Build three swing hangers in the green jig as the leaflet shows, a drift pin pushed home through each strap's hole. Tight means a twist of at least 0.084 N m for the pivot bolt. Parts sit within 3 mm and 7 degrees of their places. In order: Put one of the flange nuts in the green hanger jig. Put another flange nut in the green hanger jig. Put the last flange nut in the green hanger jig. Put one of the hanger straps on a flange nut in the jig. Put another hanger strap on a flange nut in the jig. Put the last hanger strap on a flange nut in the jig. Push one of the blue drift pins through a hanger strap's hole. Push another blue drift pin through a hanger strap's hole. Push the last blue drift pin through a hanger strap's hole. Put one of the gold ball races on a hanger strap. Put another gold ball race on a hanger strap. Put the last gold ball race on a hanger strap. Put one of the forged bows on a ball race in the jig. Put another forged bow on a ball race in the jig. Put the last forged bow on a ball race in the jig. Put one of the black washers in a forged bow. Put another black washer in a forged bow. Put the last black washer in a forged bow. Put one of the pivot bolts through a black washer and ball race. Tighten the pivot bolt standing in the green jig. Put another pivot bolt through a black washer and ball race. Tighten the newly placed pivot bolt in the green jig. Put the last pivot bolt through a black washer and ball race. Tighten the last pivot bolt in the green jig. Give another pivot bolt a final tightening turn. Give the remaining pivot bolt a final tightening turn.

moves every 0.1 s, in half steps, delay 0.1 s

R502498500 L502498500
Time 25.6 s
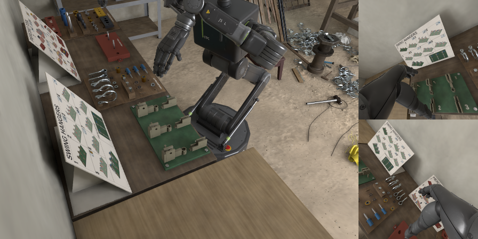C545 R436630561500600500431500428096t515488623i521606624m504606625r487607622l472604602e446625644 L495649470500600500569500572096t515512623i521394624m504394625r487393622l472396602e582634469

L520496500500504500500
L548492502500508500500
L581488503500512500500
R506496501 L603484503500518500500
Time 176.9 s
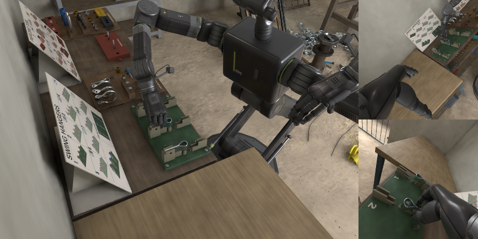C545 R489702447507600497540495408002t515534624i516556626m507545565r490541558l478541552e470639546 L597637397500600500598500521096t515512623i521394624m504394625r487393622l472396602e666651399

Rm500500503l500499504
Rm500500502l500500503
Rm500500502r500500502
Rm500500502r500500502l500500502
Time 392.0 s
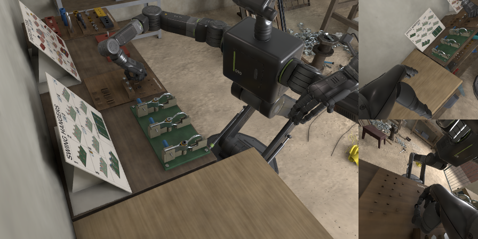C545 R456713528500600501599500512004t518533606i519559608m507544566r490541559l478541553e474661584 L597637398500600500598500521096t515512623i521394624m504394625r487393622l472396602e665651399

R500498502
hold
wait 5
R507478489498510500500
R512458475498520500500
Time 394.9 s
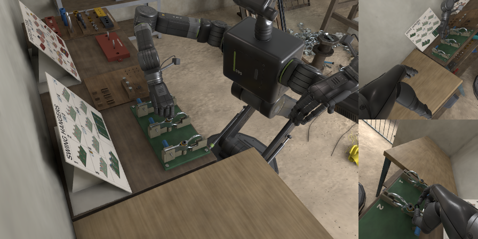C545 R494694450500600501545501411004t517533607i519558608m507544565r490542558l478541553e469645547 L597637397500600500598500521096t515512623i521394624m504394625r487393622l472396602e666651399

hold
R498500504498500500500
hold
R500498502
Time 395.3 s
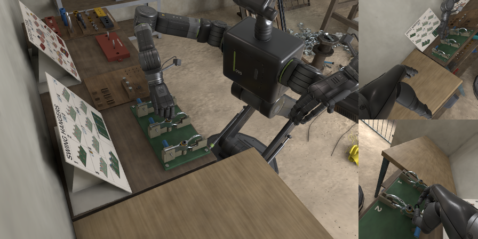C545 R494694449500600500544500410004t517533607i519558608m507544565r490542558l478541553e469644546 L597637398500600500598500521096t515512623i521394624m504394625r487393622l472396602e666651399

hold
hold
R498498504
hold
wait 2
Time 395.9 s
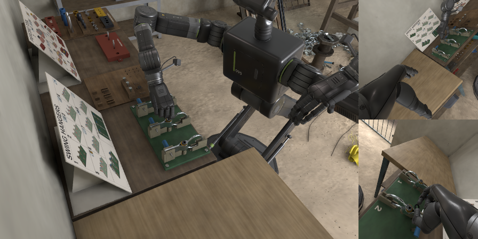C545 R494694449500600500545500410004t517533607i519558608m507544565r490542558l478541553e469645547 L597637398500600500598500521096t515512623i521394624m504394625r487393622l472396602e666651399

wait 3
R506510505e500498502
R511522509
R509524509
R506520505502500500500
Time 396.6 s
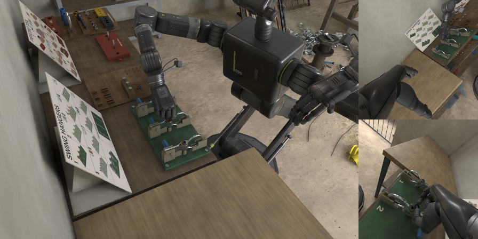C545 R495697450500600500545500410004t517533607i519558608m507544565r490542558l478541553e469645547 L597637397500600500598500521096t515512623i521394624m504394625r487393622l472396602e666651399

R504516504
R502512502
R500506502
hold
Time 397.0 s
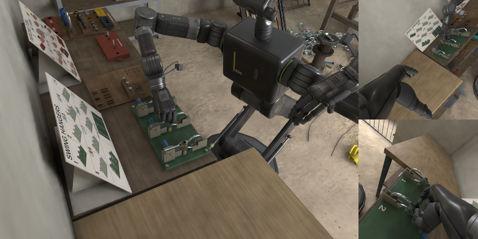C545 R496700450500600501545501411004t517533607i519558608m507544565r490542558l478541553e469646547 L597637397500600500598500521096t515512623i521394624m504394625r487393622l472396602e666651399

hold
Rt500502499i500497499
Rt500501500i500499500
Rt500499500i500501500
Rt500498500i500502500
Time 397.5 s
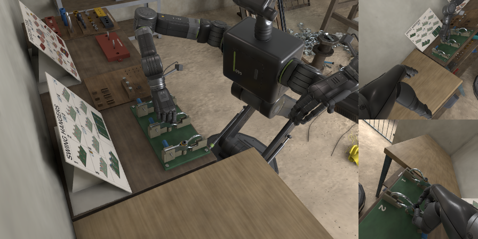C545 R496700450500600501545501411004t517533607i518558608m507544565r490542558l478541553e469646547 L597637398500600500598500521096t515512623i521394624m504394625r487393622l472396602e666651399

Rt500497501i500503500
Rt500495501i499506500m500499503r500500502l500500502
Rt500497500m500499506l500500503
Rt500498499i499504500m500499507r500498506l500499503
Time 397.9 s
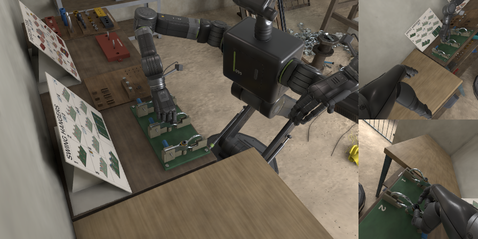C545 R496700450500600501545501411008t517530608i518562608m507544566r490542558l478541553e469646547 L597637398500600500598500521096t515512623i521394624m504394625r487393622l472396602e666651399

Rt500500499m500500505l500500503
Rm499500503r500499505
Rr500500502l500500502
Rm500500501r500500502
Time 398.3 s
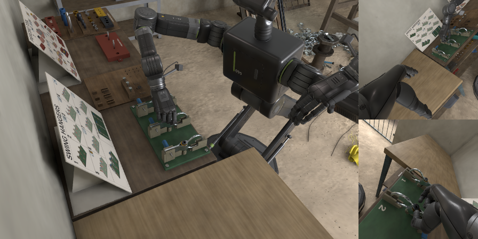C545 R496700450500600501545501411011t517528607i517566608m507543573r490540564l478540557e469646547 L597637398500600500598500521096t515512623i521394624m504394625r487393622l472396602e666651399

Rl501499502
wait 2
R495480514498496500500t500498500i500502500
R486464529498490500500
R471460557500484500500e500496548
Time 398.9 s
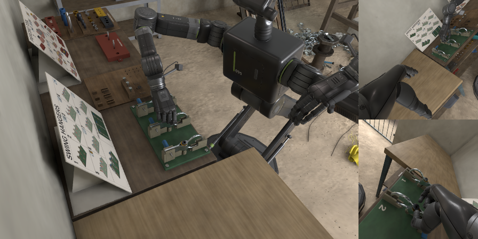C545 R495699451500600501545501411012t517528607i517566608m507543574r490540566l479539559e469646547 L597637397500600500598500521096t515512623i521394624m504394625r487393622l472396602e666651399

R457470580500480500500e500510570
R446482597500476498500e503516578
R445490601500476498500
R443496603502478500500
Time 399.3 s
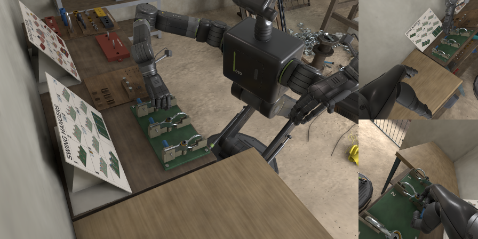C545 R488693465500600500557500418014t518526607i517568608m507543574r490540566l479539559e469648560 L597637398500600500598500521096t515512623i521394624m504394625r487393622l472396602e665651399

R445500605502478500500
R445506603502478500500
R445510603502478500500e517516561
R445516603502480500500e519512555
